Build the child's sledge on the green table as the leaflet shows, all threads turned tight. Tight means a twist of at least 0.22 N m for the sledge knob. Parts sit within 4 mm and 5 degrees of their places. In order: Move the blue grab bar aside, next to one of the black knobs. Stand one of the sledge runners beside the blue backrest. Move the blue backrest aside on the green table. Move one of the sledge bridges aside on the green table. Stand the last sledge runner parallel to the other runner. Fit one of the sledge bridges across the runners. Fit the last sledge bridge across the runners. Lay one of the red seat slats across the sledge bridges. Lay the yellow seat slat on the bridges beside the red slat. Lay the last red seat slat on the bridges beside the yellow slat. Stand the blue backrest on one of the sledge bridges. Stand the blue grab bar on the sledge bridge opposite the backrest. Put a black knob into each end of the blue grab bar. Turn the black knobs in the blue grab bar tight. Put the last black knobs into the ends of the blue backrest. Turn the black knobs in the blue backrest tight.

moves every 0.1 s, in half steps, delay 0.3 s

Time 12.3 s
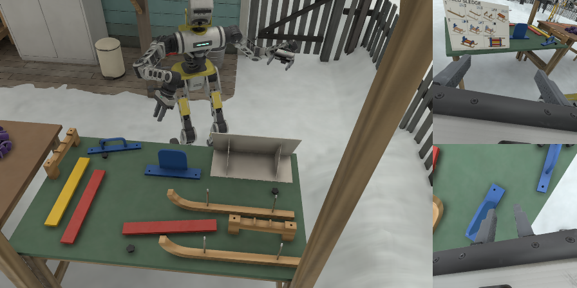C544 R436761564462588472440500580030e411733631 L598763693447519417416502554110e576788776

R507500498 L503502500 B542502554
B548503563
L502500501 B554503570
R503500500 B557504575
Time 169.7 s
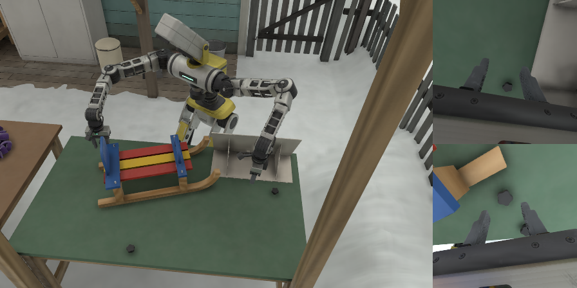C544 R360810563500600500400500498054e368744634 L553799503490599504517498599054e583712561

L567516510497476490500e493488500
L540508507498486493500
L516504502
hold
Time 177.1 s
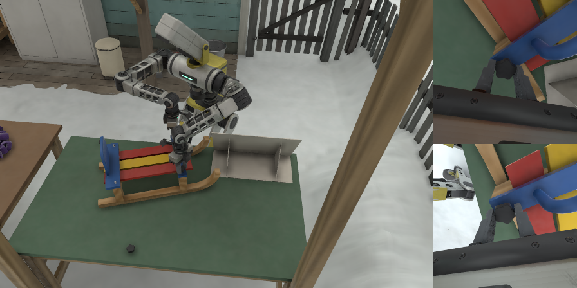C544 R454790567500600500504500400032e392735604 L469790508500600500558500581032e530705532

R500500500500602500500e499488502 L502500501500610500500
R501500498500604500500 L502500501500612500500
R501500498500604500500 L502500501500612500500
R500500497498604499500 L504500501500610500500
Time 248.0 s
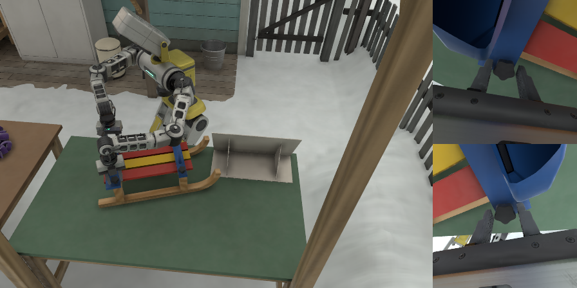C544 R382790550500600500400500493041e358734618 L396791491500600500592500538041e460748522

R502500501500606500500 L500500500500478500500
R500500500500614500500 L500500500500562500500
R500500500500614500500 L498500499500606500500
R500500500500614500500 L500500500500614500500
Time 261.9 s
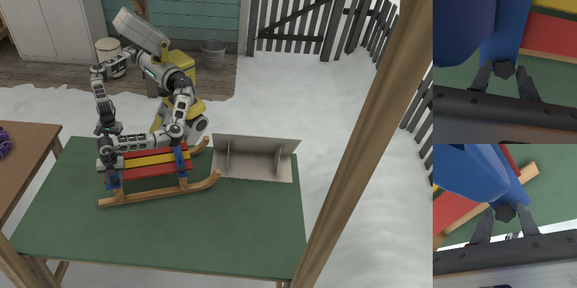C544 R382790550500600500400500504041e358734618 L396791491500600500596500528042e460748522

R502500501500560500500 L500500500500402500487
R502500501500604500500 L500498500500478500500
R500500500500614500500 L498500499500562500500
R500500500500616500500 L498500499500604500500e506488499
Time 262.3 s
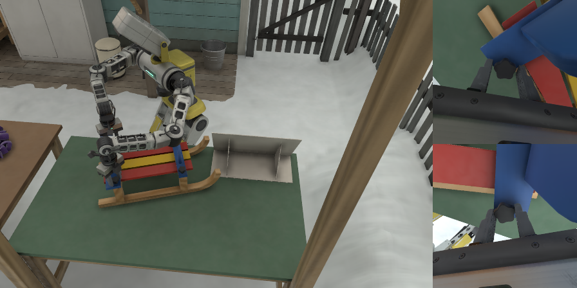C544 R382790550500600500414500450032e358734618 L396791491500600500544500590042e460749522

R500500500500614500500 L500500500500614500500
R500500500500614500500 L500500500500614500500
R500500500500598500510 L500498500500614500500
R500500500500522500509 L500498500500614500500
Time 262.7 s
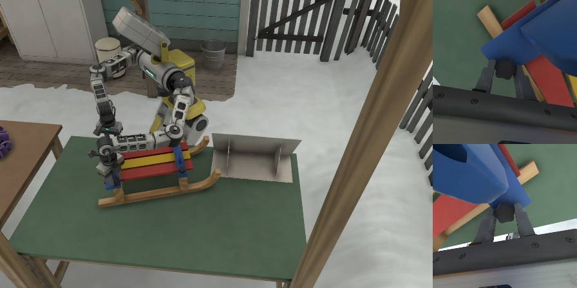C544 R382790550500600500403500526032e358734618 L396791491500600500562500578033e460748522

R500500500500438500500 L502498501500598500510
R500498500500396500500 L502498501500522500509
R500498500500388500500 L502500501500438500500e503498500
R500500500500386500500 L500502500500396500500
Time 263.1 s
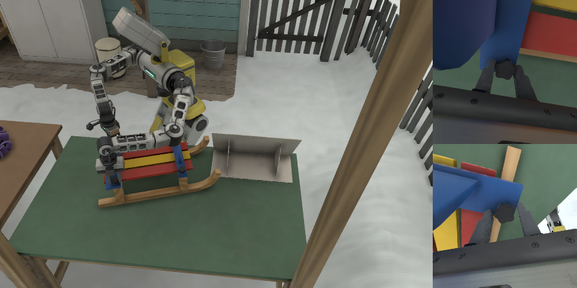C544 R382790550500600500436500577043e358734618 L396791490500600500599500517033e460747522

R499502502500386500500 L500500500500388500500
R499500502500386500500 L500500500500386500500
R500500500500402500487 L500500500500386500500
R501500498500478500500 L500500500500386500500e502502501
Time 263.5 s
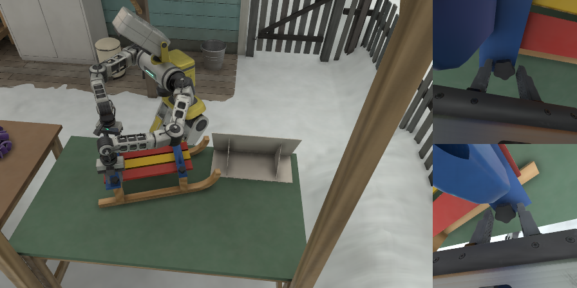C544 R382790549500600500401500514041e358734618 L396791491500600500598500519042e460747522

R502500501500560500500 L500500500500402500487
R500500500500604500500 L500500500500478500500
R500500500500614500500 L498500499500560500500
R500500500500614500500 L500500500500604500500
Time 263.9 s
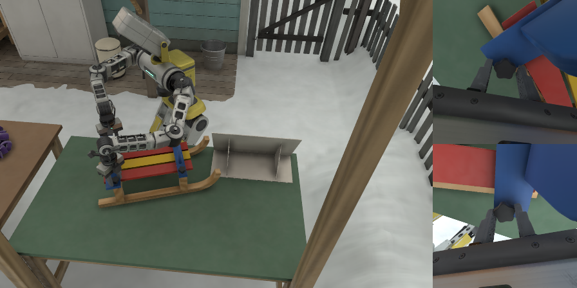C544 R381790550500600500416500446033e358734618 L396791491500600500553500585042e460749522

R500500500500614500500 L500500500500614500500
R500500500500614500500e500506500 L500500500500614500500e504490498
R500500500500600500510 L500500500500614500500
R500500500500522500509 L500500500500614500500
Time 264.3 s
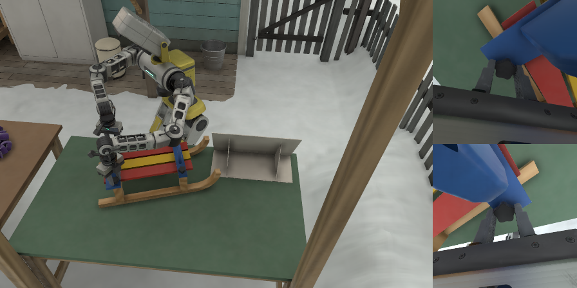C544 R382790550500600500403500525032e358734618 L396791491500600500562500578033e460749522

R500500500500438500500 L502500501500600500510
R500500500500396500500 L502500501500522500508
R500500500500388500500 L502500501500438500500
R500500500500386500500 L500500500500396500500e500498500
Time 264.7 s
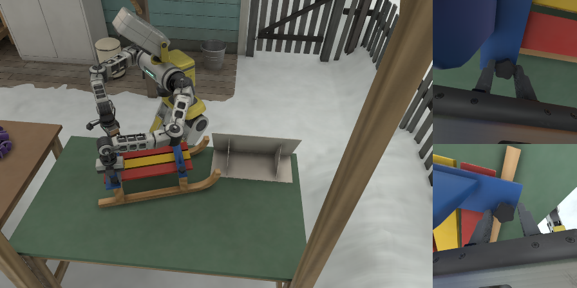C544 R382790550500600500432500574042e358735618 L396791490500600500600500507033e460747522

R500500500500386500500 L500500500500388500500
R500500500500386500500 L500500500500386500500
R500500500500400500487 L500500500500386500500
R500500500500478500500 L500500500500386500500
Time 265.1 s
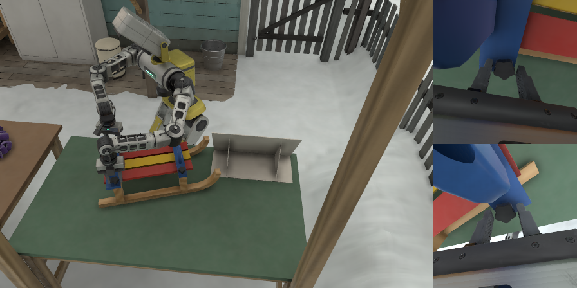C544 R382790550500600500400500504041e358735618 L396791491500600500596500528041e460747522

R500500500500562500500 L500500500500400500488
R502500501500606500500 L500500500500478500500
R500500500500614500500 L500500500499562502500e502492497
R500500500500614500500 L500500500499606502500
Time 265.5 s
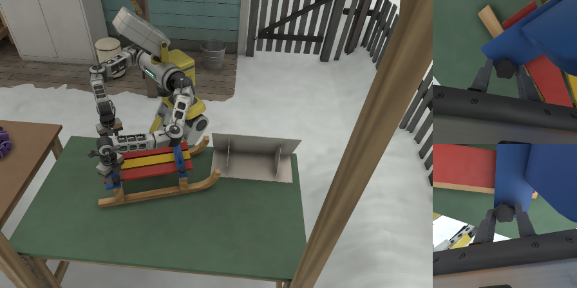C544 R382790550500600500416500445033e358735618 L396791490500600500553500585041e460749522

R500500500498614499500 L500500500500614500500
R500500500498614499500 L500500500500614500500
R500500500500598500510 L500500500500614500500
R500500500500522500508 L500500500500614500500e506490499
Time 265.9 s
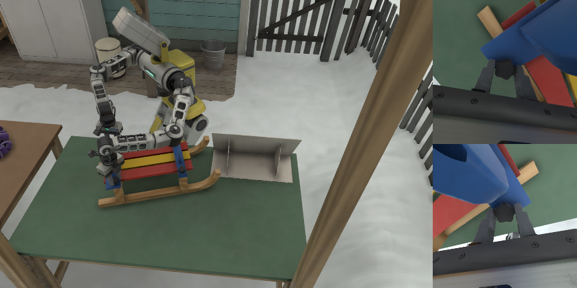C544 R382790550500600500403500526033e358734618 L396791491500600500562500578034e460748522

R500500500500438500500 L502500501500598500510
R500500500500396500500 L502500501500522500508
R500498500500386500500 L502500501500438500500
R500500500500386500500 L500500500500396500500
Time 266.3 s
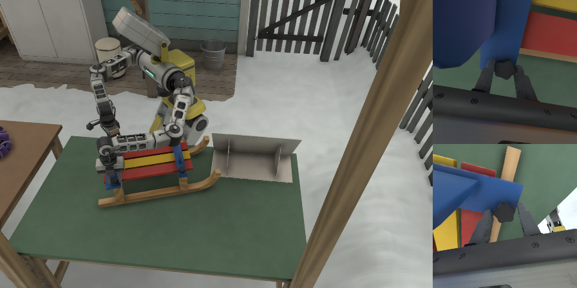C544 R382790550500600500432500574041e358734618 L396791491500600500600500507034e460747522

R500500500500386500500 L500500500500386500500
R500500500500386500500 L500500500500386500500e500500500
R500500500502402501487 L500500500500386500500
R500500500502478501500 L500500500500386500500
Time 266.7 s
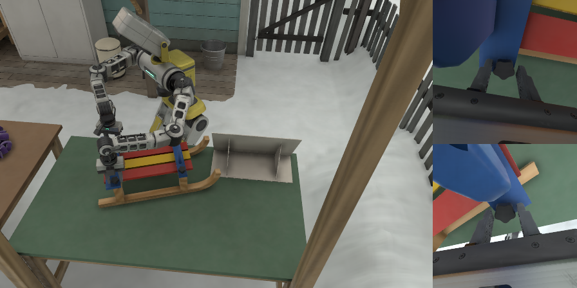C544 R382790550500600500400500504041e358734618 L396791491500600500596500529042e460748522

R502500501500562500500 L500500500500402500487
R502500501498604499500 L500500500500478500500
R500500500498614499500 L500500500500562500500
R500500500500614500500 L498500499500606500500
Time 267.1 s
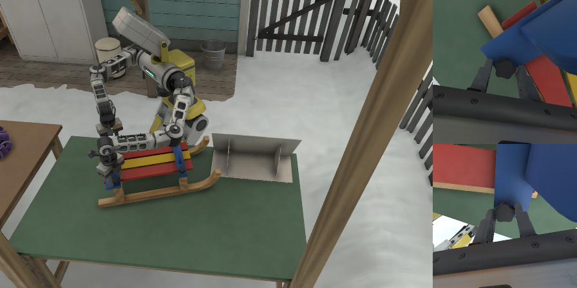C544 R382790550500600500414500449033e358734618 L396791491500600500543500590042e460748522

R500500500500614500500 L500500500499614502500e505486496
R500500500500614500500 L500500500499614502500
R500500500498600499510 L500500500498614499500
R500500500500522500508 L502498501498614499500
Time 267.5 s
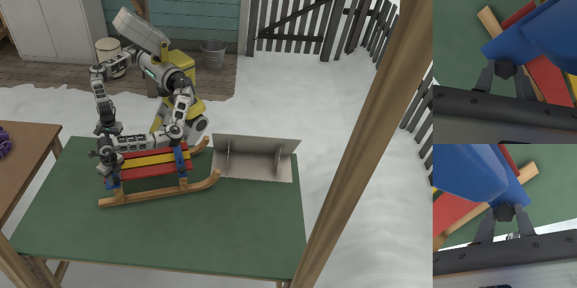C544 R382790550500600500403500526033e358734618 L396791491500600500562500578034e460749522

R500500500500446500500 L502498501500606500500
R502500501500440500500 L502498501500568500500
L502498501500526500500
hold
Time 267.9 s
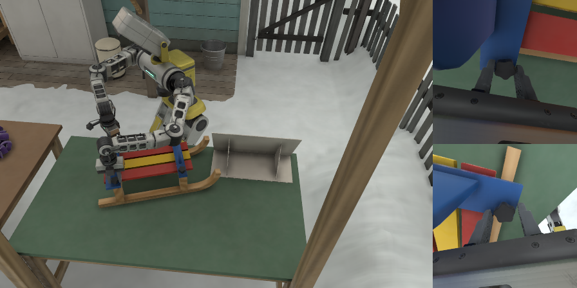C544 R381790550500600500432500574041e358734618 L396791490500600500600500507034e460747522

hold
hold
hold
R500500500500454500500 L503498502500454500510
R500500500500408500500 L503498502500408500507
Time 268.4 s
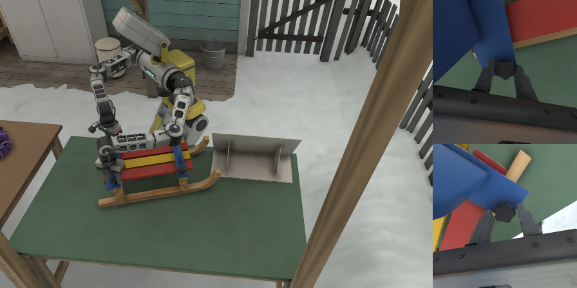C544 R382790550500600500416500554041e358734618 L396791490500600500597500476034e460747522

R500498500500388500500 L502498501502386501500e500502500
R500500500500386500500 L500500500502384501500
R500500500502386501500 L500502500500386500500
R500500500502402501487 L500502500500386500500
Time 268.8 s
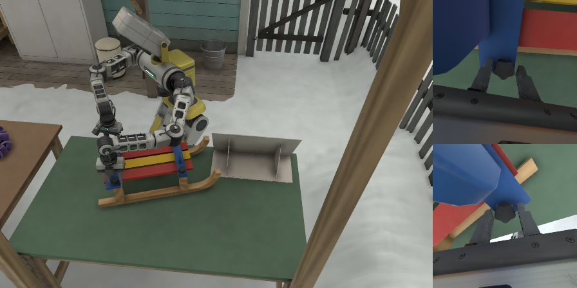C544 R382790550500600500403500524041e358734618 L396791491500600499600500508041e460748522

R500500500500478500500 L500500500500386500500e497504500
R500500500498562499500 L500500500500402500488
R500500500500604500500 L500500500500478500500
R500500500500614500500 L498500499500562500500
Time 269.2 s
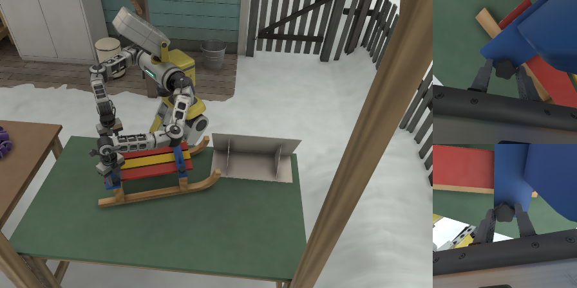C544 R382790550500600500416500446034e358734618 L396791491500600500553500585041e460749522

R500500500500614500500 L498500499500604500500
R500500500498614499500 L500500500500614500500e504490498
R500500500498614499500 L500500500500614500500
R500500500500598500510 L500500500500614500500
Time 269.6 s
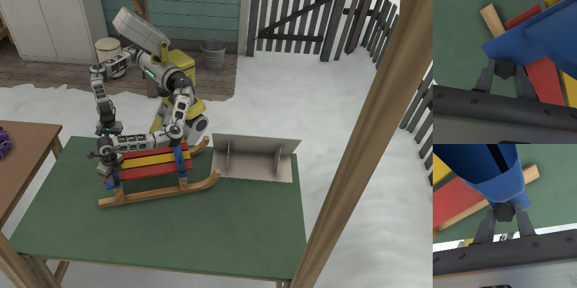C544 R382790550500600500401500516033e358734618 L396791491500600500554500584034e460749522

R500500500500522500508 L500500500500614500500
R500500500500438500500 L502498501500598500510
R500500500500396500500 L502498501500522500508
R500500500500388500500 L500500500500438500500e504496501
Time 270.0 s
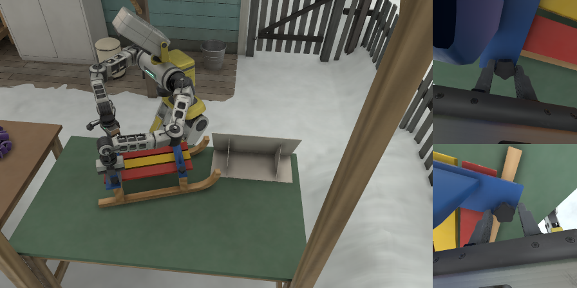C544 R382790550500600500433500575043e358734618 L396791490500600500596500527034e460747522

R500500500501386498500 L500502500500396500500
R500500500501386498500 L500500500500386500500
R500500500500386500500 L500500500500386500500
R500500500500400500487 L500500500500386500500
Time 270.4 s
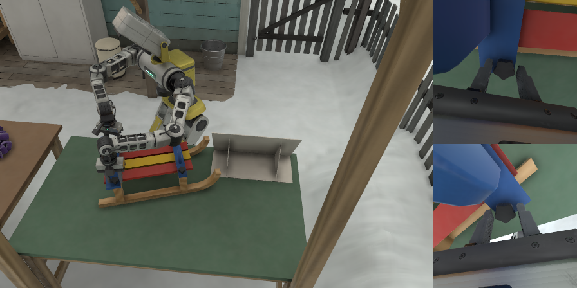C544 R382790550500600500403500525041e358734618 L396791491500600500600500509042e460747522

R500500500500478500500 L500500500500386500500
R500500500500562500500 L500500500500402500487e500500500
R500500500500606500500 L500500500500478500500
R500500500500614500500 L501500498500562500500
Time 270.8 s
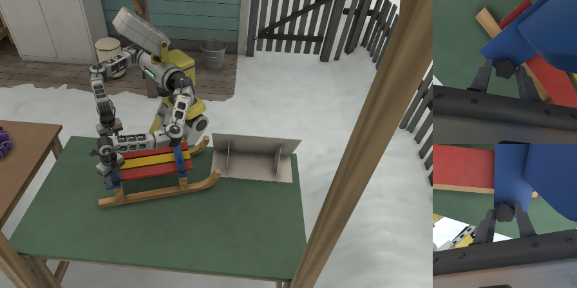C544 R382790550500600500416500445033e358734618 L396791491500600500552500585042e460748522

R500500500500614500500 L501500498500606500500
R500500500500614500500e499506502 L501500498500614500500
R500500500500614500500 L501500498500614500500
R500500500500598500510 L501500498500614500500
